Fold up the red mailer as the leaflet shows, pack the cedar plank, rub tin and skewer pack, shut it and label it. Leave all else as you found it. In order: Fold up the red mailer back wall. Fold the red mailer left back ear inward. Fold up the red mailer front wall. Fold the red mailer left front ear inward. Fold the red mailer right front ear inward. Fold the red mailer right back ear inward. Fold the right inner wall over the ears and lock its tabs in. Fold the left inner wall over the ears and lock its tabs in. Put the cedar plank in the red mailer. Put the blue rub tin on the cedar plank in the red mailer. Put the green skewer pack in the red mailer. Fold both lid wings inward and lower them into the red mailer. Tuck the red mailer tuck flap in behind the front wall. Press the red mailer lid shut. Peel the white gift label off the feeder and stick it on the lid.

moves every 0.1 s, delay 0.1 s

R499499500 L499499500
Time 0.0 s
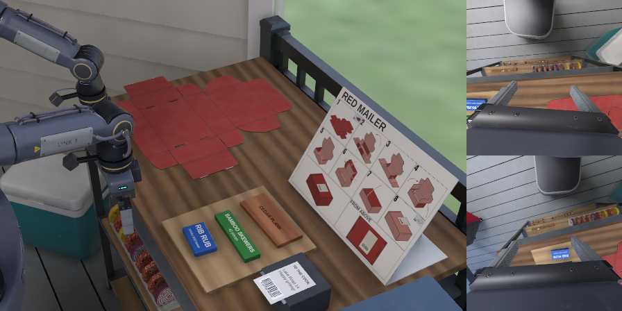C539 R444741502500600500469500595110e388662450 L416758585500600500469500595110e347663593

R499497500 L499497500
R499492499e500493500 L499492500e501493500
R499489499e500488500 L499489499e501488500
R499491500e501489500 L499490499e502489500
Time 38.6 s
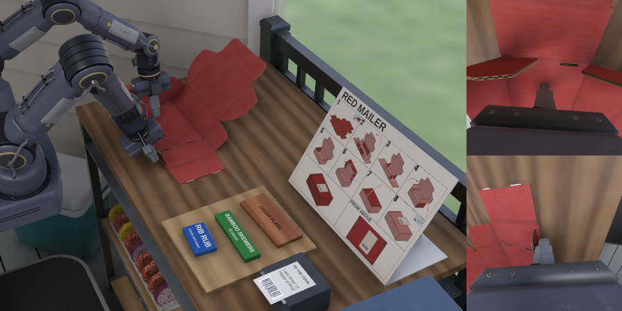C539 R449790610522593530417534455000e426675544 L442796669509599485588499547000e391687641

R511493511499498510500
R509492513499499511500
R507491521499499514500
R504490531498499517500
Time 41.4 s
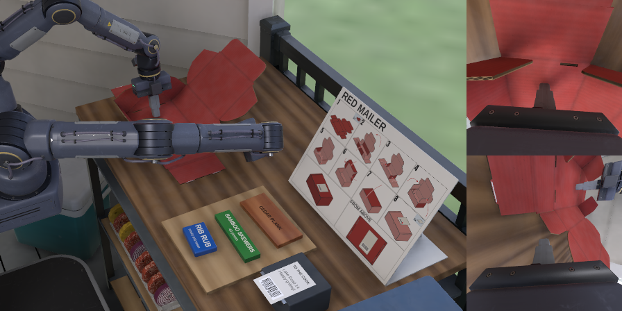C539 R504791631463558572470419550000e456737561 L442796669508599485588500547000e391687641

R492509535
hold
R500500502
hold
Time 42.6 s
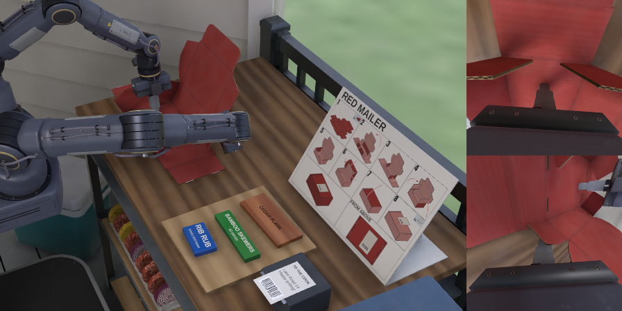C539 R489786633485569570458431559000e449711541 L442796669508599485588499547000e391687641

R480488513489507480500
R482491516487507480500
R484495519486506481500
R489497518487505486500
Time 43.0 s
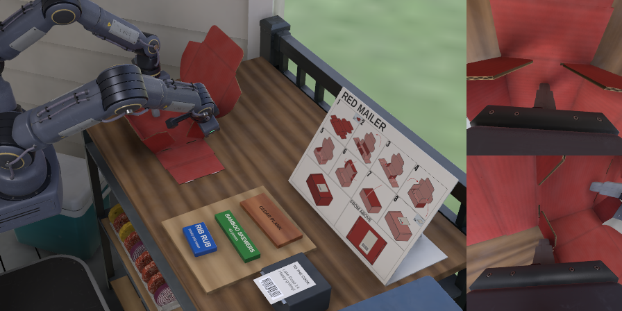C539 R481782639513581556448457574000e439688554 L442796669509599485588499547000e391687641

R493499516488504491500
R495501514489503493500
R496503515489503494500
R497508519485503494500
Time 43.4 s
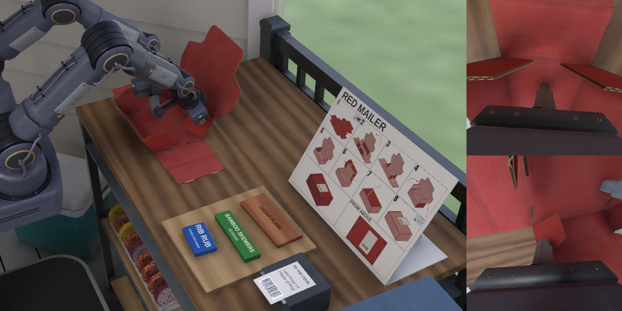C539 R478782645526587541449476582000e430678574 L442796669509599485588499547000e391687641

R500513523482504494500
R500506512492502497500
R500494493507498501500
R503490479516496506500
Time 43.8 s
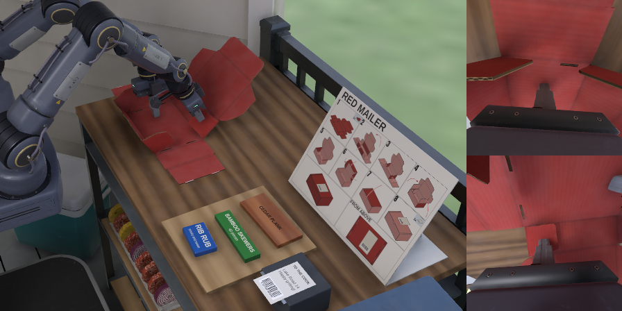C539 R478784648530590533449486585000e426677585 L442796669509598485588499547000e391687641

R504491478517496509500
R495489479507497509500
R481486478494499508510
R475485477487499508508
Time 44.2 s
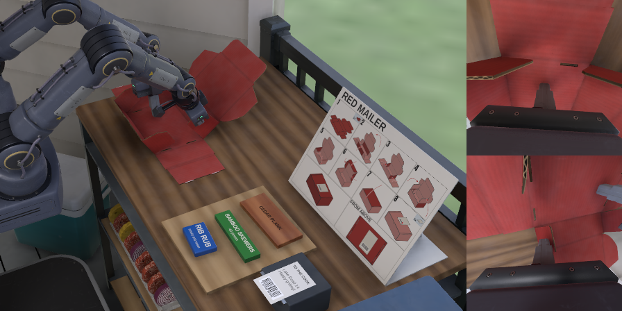C539 R475779638518589543449471581000e430677565 L442796669508599485588499547000e391687641

R480487474485499508522
R490489470486499510500
R499492470487499511530
R508500467488500510500
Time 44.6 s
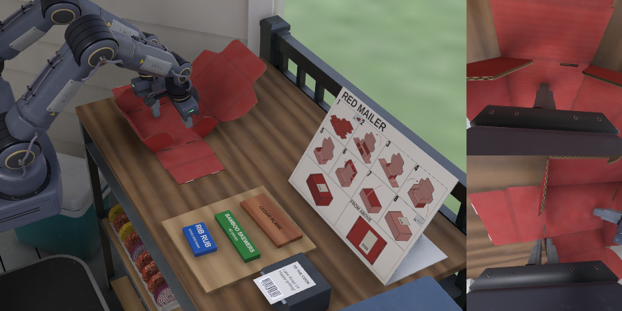C539 R470774626505597525451481585016e426673562 L442796669509599485588499547000e391687641

R512511466489500507536
R514522465491500504500
R515529467493499502519
R515533467493499501500
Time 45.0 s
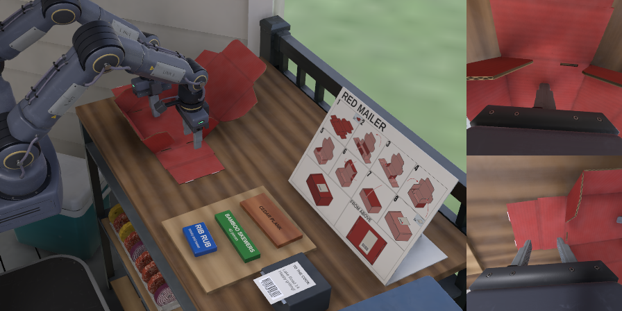C539 R475782611497599512452488587064e431677562 L442796669509599485588499547000e391687641

R514531469494500500500
R509521479496500500500
R504509491
hold
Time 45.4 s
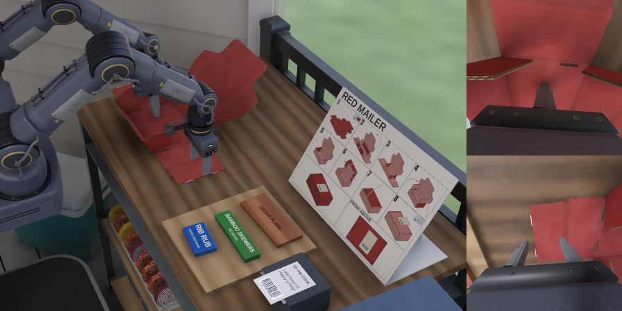C539 R479791602496600506452493587064e435682562 L442796669509599485588499547000e391687641

hold
hold
hold
R498510503500501500500
R496519504
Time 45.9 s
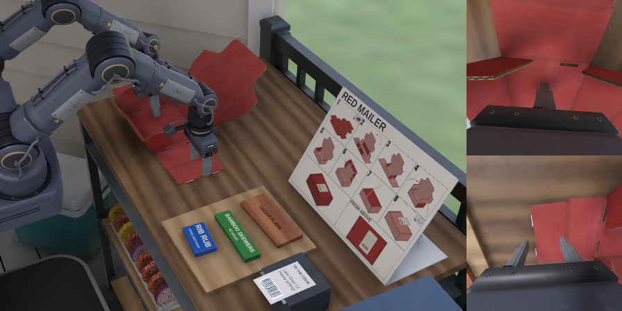C539 R479793602497600506452493587064e435682562 L442796669509599485588499547000e391687641

R495516506
R496506508
R495501510
R495501510
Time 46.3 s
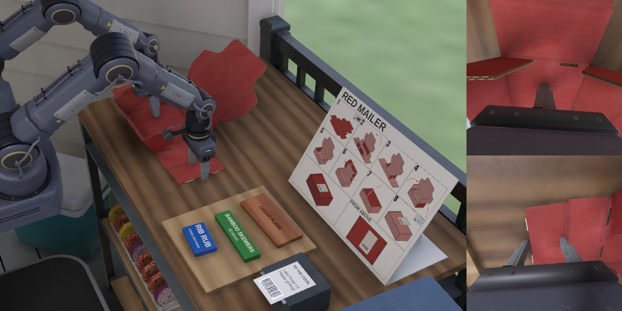C539 R477796604497600506452494588064e436684565 L442796669509599485588499547000e391687641

R497499507
R497495507
R497489508
R496483509
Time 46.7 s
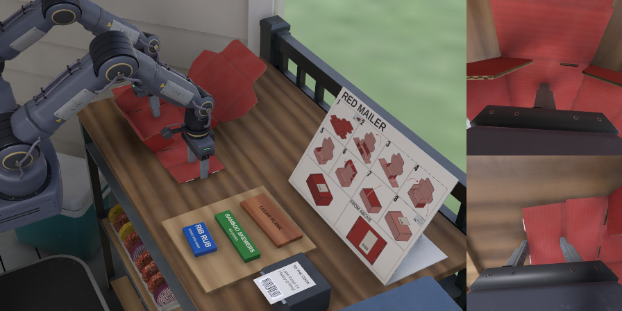C539 R477795605497600505453495588065e435683565 L442796669508599485588499547000e391687641

R495480511503500501500
R494481513504500502500
R492483515505499503500
R491485517506499503500
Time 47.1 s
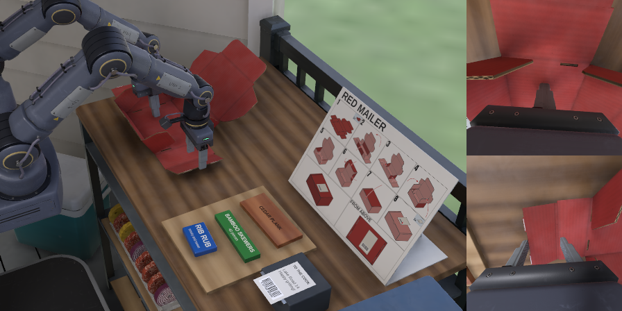C539 R476787607496600507453492588065e432679563 L442796669509599485588499547000e391687641

R490486519507499504500
R489489521507499504500
R488492523507500504500
R490495520508500504490
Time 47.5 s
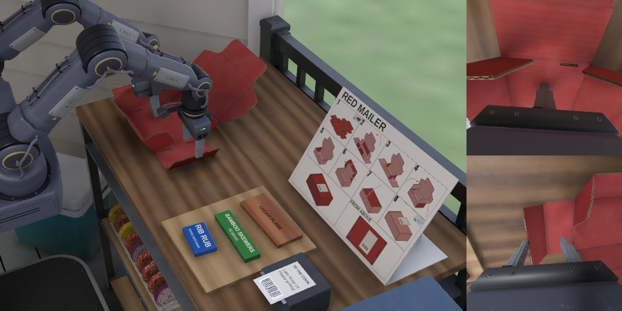C539 R473780612493599513453485587065e430677562 L442796669509599486588499547000e392687641

R501498498510499506500
R515500473512499507469
R521501463514500508500
R520502466514500507460
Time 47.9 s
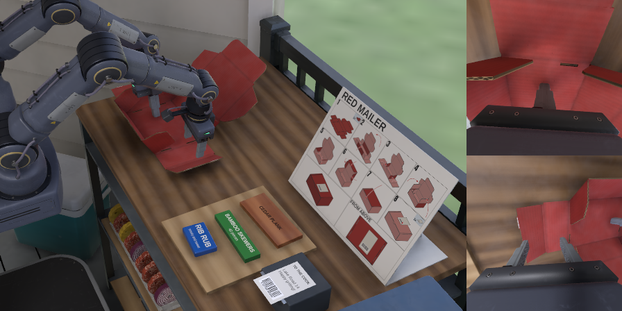C539 R477779605485595528455468583064e433680551 L442796669509598485588499547000e391687641

R517507471513500507460
R514511475514500508460
R509523485517500509463
R504532494518500510500
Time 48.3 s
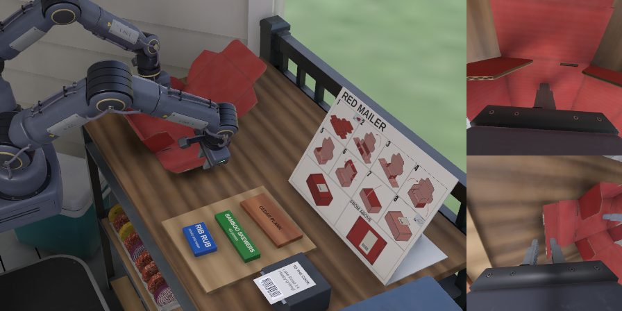C539 R483785594474584548460445573021e439692539 L442796669509599485588499547000e391687641

R501523500511500506500
R500509501504500502500
hold
hold
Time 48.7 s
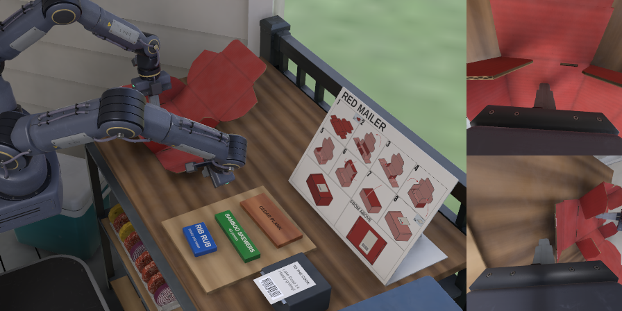C539 R483791594470577557463436567000e443700536 L442796669509599485588499547000e391687641

hold
hold
R492502515501500501500e501502499
R485503528503500502500
R483494532504500502500
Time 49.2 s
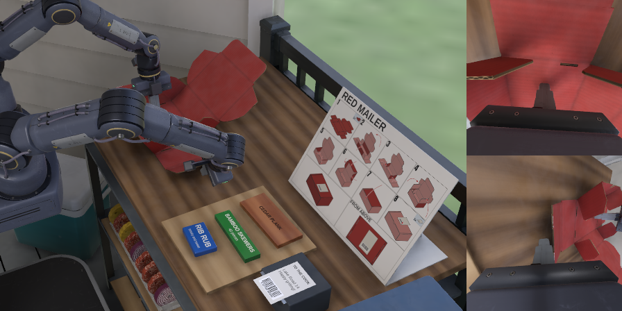C539 R480791599469575558464434566000e443701536 L442796669509599485588499547000e392687641

R485482529503500501500
R487476526500500498500
R488475526496500493519
R490478528493501488500
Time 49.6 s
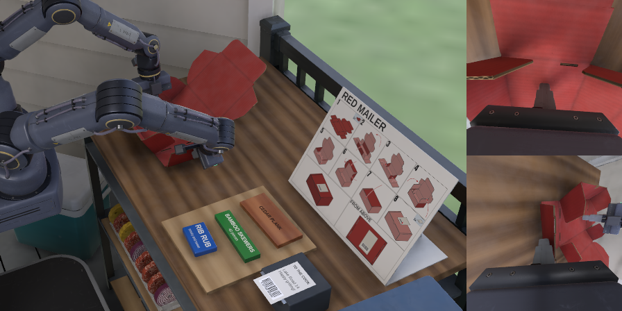C539 R475783610471576558462436566000e440692539 L442796669509599485588499547000e392687641

R492482530492502485524
R492485534495501484500
R494489532499501486500
R504497513503500493500
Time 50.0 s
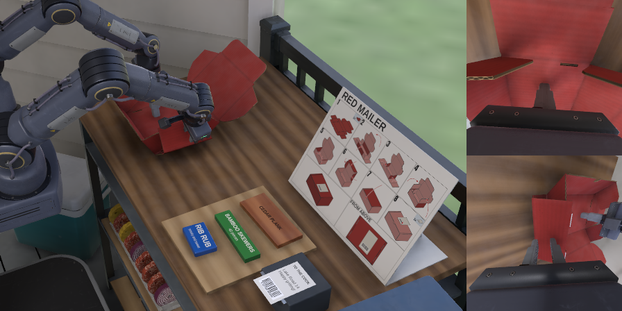C539 R471776623490585552451450571024e433681547 L442796669509599485588499547000e392687641

R514505491504500500500 L498513500499500501514
R520512479505499504500 L499495501501500501500
R519514479505499504500 L500474502503500502529
R517514479505499504500 L501454503504500502500
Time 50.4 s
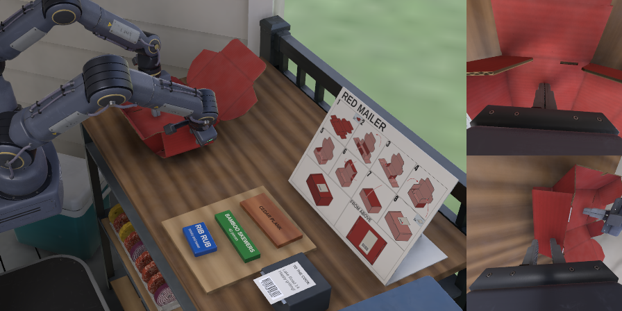C539 R479780617487581558451444567024e437687541 L443792670507599487588500547015e390686639

R514513481504499504500 L499449503504500502534e483481492
R508510489502499503500 L498459505504500502500
R502504497 L499471508504500502525
L498479510504500502500
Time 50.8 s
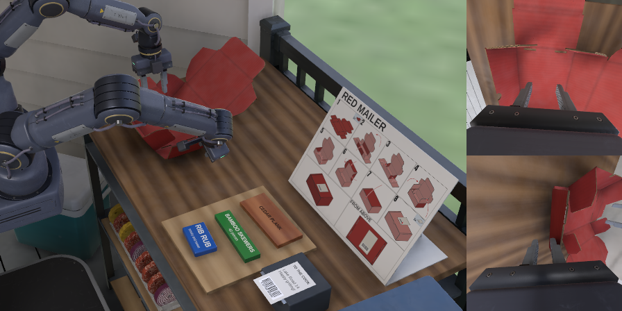C539 R483784612483578561453439564024e440693539 L443774672504600493588500547063e384679636

L498484511504500502525
L497488512504499502500
R499500500 L495491516504499501524
L491498526504498498500
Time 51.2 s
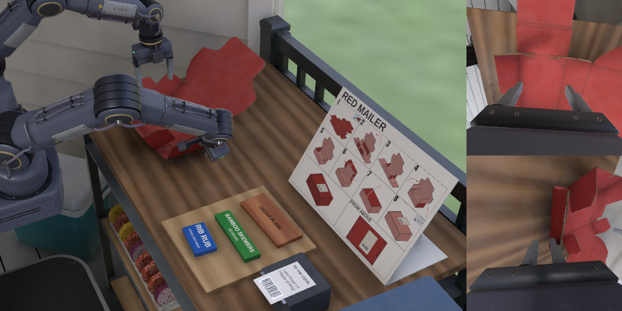C539 R483784612483578560453440564024e440693539 L442768677501600499588499548102e383679635

L489505532504496496500
L491506523
hold
L498500501
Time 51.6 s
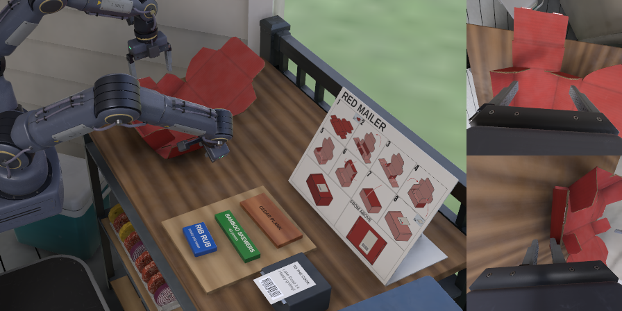C539 R483784612483578560453440564024e440693538 L440770686505600503586495551106e383678638

hold
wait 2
R498499500
R497499500 L498500500
R497499500
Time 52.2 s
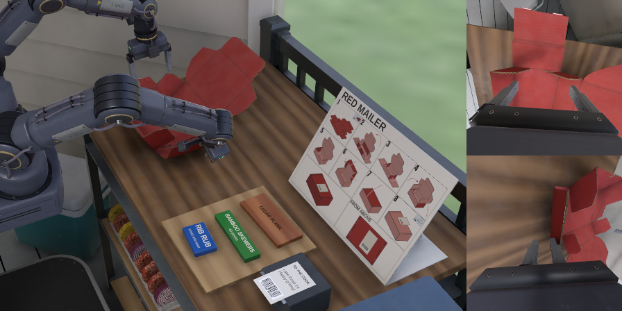C539 R482784611483578560453440564024e440693538 L439770686505600503586495551106e383678638

hold
hold
L497504508498500503500
L495508514496500507500
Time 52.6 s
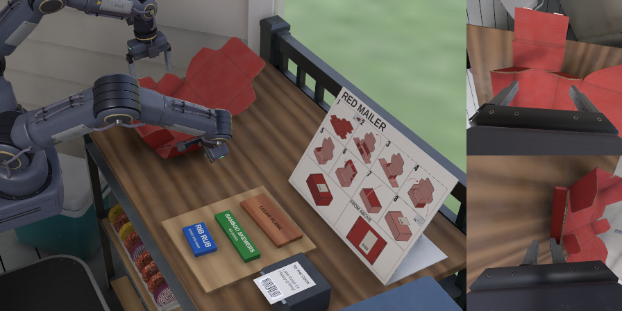C539 R482784611483578560453440564024e440693538 L439770687503600502586496551106e384679639

L496509512495500508500
L498507504495500507500
L499503500497500504500
R498498501500500500503 L497502499498500502500
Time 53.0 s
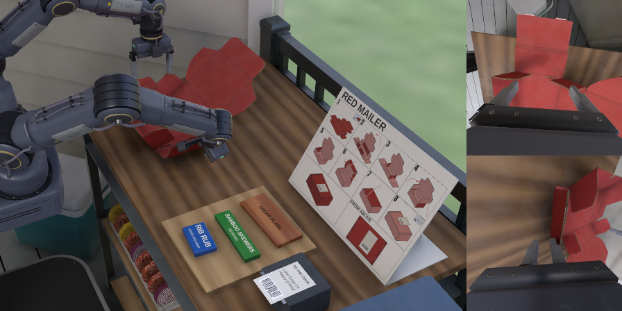C539 R482784611483578560453440564024e440693538 L439773690493600496586508551106e389683644

R495495509499501498503 L493503497
R492491518499501496504 L488503494499500502500
R490489522498501495500 L485504492498500503500e500501493
R489490523498500495500 L485504492498500504500
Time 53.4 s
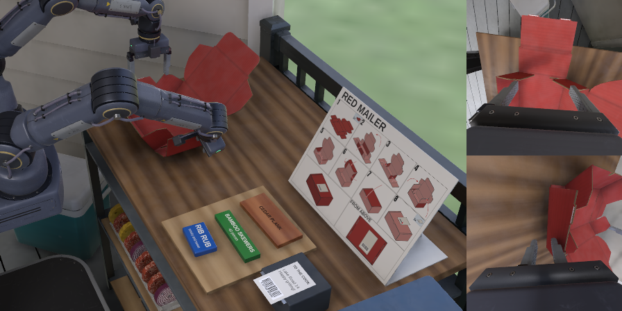C539 R480781617487579559451443566028e438689541 L435773688492600495585510551106e388682642

R489490523498500495500 L485505492498500504500
R491491521499501496500 L486507492498500503492
R494493514 L486509493
R497497506499500499503 L488511494499500501491
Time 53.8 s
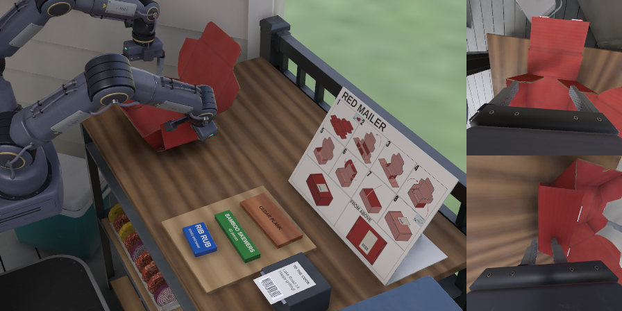C539 R476777625492581558448447567028e436685546 L430775685489599493585513551100e386681640

R499500501 L492510497502500497500
L496508499504500493500
L498505499503500494500
R498499501500500499514 L499502500501500498494
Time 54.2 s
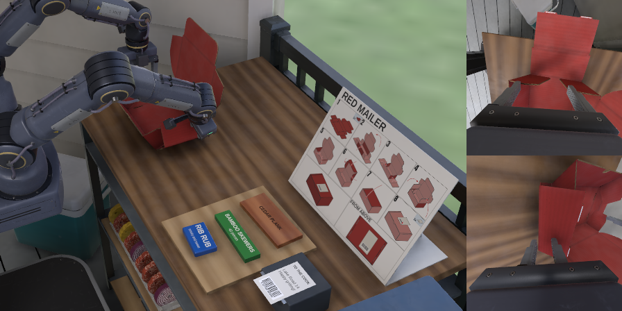C539 R477777625492582557448447567031e436685546 L428778684496600497586505551097e384679637

R497499504500500498500 L500502501
R496498508500501496513 L501502502500500500494
R495498510499501495500 L502503502501500499500
R495498510499501495512 L502503502501499498494
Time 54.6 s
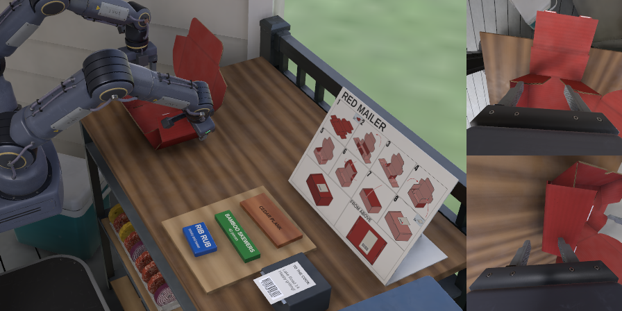C539 R476777628496582557446450568056e434683547 L429778685496600498586504551084e384679637

R495499510499501495500 L502503502
R495499510500501495508 L502503502501500498500
R493501513502500496500 L501503501501500498500
R491503516504499496495
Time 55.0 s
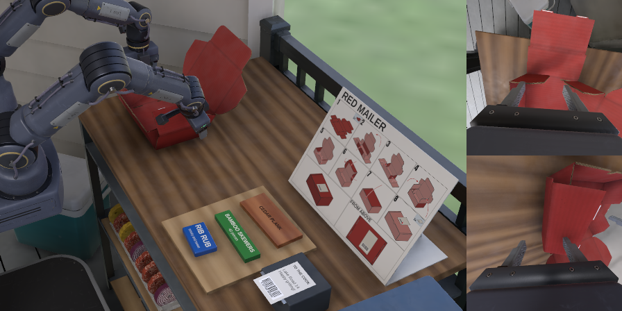C539 R474777633503582558444453568076e433681550 L430778686498600499586503552078e385680637

R490504517506498497500
R490504517507497497480
R491502516508496498500
R492500514508496500500
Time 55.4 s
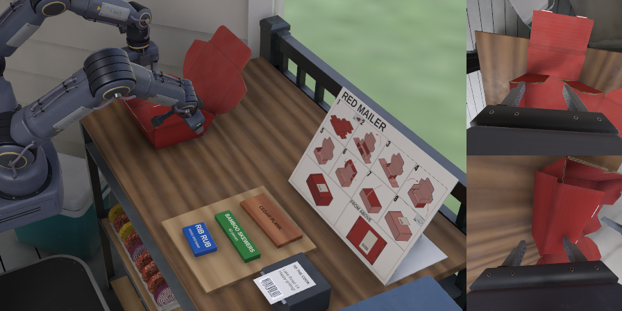C539 R470777640503575566440449561062e437685547 L430778686498600499586503552078e385680637

R497502507505498500500
L499501500500500499511
L502491501500501499500
L506481503500502499528
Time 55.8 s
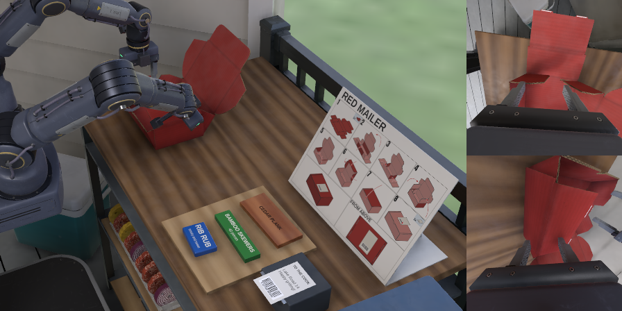C539 R469777642501571570438445557056e438689545 L431777686498600499586503551078e384680638

L510480505500502500500
L510489505500503501500
L507496504
hold
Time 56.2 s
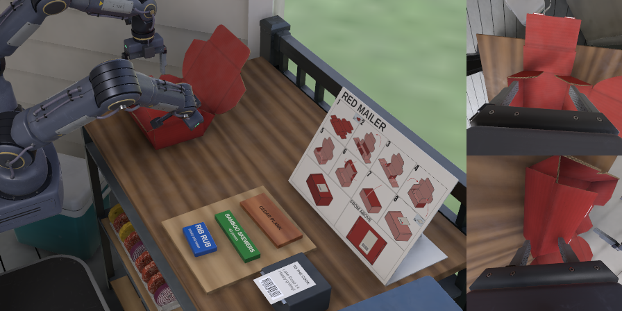C539 R469777642501571570438445557056e438689545 L435771687497600499588503548106e385680639

hold
hold
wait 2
L504502504
L509505508499501500500
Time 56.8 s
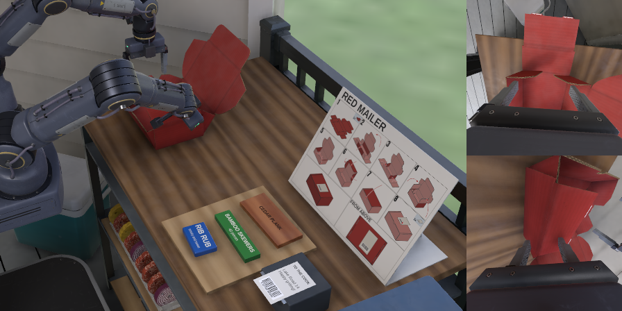C539 R469777642502571570438445557056e438689545 L435771688497600499588503548106e386680640

R500501500 L510506510499502500500
L509506510
L506506506498501503500
L502506502497501506500
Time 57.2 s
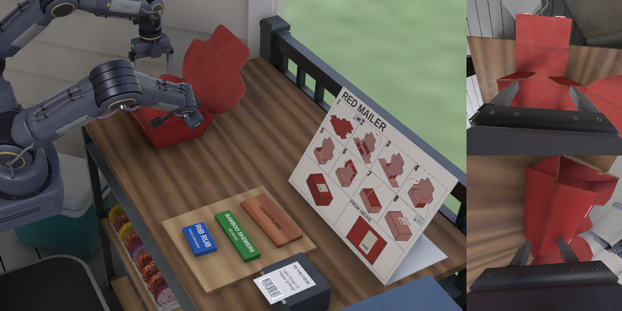C539 R469777642502571570438445557056e438688545 L440774691496600498588504546106e390685644

L499504501498500505500
hold
L493503497499500501500
L488504494498500502500
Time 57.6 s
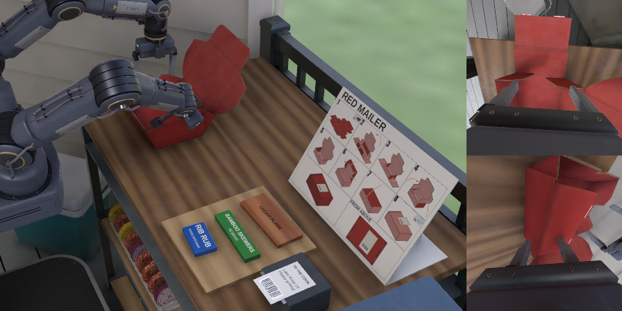C539 R469777642502571570438446557056e438688545 L440775692491600496588510546106e391686645

L485504492498500503500
L484506492498500504487
L486509493499500502500
L489512495500500500486
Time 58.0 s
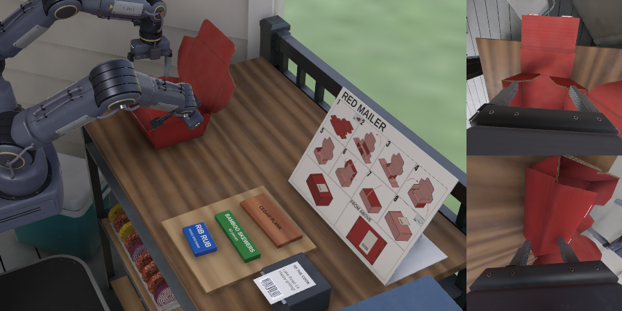C539 R469777642502571570438446557056e438688545 L435775689490599494588512546105e389684643

L492512497501500497500
R500501500 L496511498502500496500
L498507499502500497500
L498505500500500500496
